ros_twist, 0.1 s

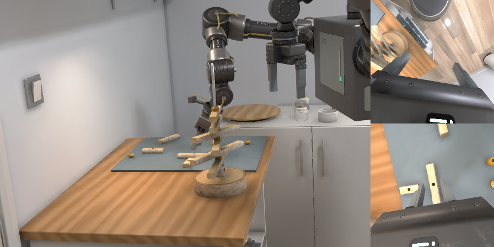R 546 -228 61, 46 -19 -87, -37 -93 0, 39. L 341 259 322, 0 0 -100, -34 94 -1, 110. Base. Camera 702 1667 611, -6 -97 -24, -99 9 -8

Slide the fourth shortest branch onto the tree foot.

right_twist: {linear: {x: 0.021, y: -0.009, z: -0.088}, angular: {x: 0.00, y: 0.00, z: 0.00}}
right_gripper: {position: 0.039}
left_twist: {linear: {x: 0.000, y: 0.000, z: 0.000}, angular: {x: 0.00, y: 0.00, z: 0.00}}
left_gripper: {position: 0.110}
cmd_vel: {linear: {x: 0.000, y: 0.000}, angular: {z: 0.00}}
